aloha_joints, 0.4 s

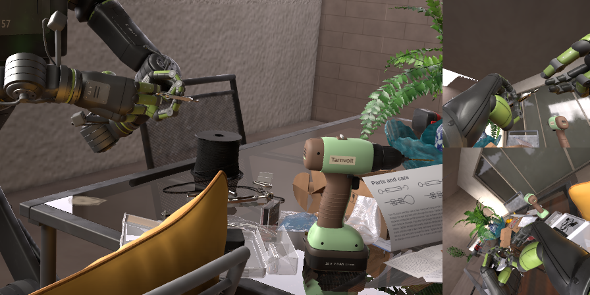R joints 32 25 -15 90 88 -58 39, 542 -85 253, -14 98 -17, 99 12 -10, 24, tips 15 27 124, 23 66 125, 6 66 125, -10 40 66, -21 39 59. L joints 52 9 -93 79 -69 -99 122, 557 8 234, 100 6 0, 2 -29 -96, 0, tips 17 -36 106, 19 -53 108, 6 -45 62, -10 -43 56, -22 -41 51. Torso joints 366. Camera 1435 -1062 481, -57 78 -24, 80 60 7
[0.908, 0.157, -1.620, 1.376, -1.209, -1.730, 2.132, 0.00, 0.017, -0.036, 0.106, 0.019, -0.053, 0.108, 0.006, -0.045, 0.062, -0.010, -0.043, 0.056, -0.022, -0.041, 0.051, 0.558, 0.431, -0.256, 1.566, 1.531, -1.009, 0.682, 0.25, 0.015, 0.027, 0.124, 0.023, 0.066, 0.125, 0.006, 0.066, 0.125, -0.010, 0.040, 0.066, -0.021, 0.039, 0.059, 0.366]

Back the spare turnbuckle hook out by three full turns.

[0.908, 0.157, -1.620, 1.376, -1.209, -1.730, 2.132, 0.00, 0.018, -0.047, 0.100, 0.022, -0.041, 0.100, 0.006, -0.045, 0.062, -0.011, -0.043, 0.055, -0.021, -0.041, 0.051, 0.570, 0.312, -0.134, 1.412, 1.782, -1.098, -0.396, 0.25, 0.014, 0.027, 0.124, 0.023, 0.067, 0.125, 0.006, 0.067, 0.125, -0.010, 0.040, 0.065, -0.021, 0.039, 0.058, 0.366]
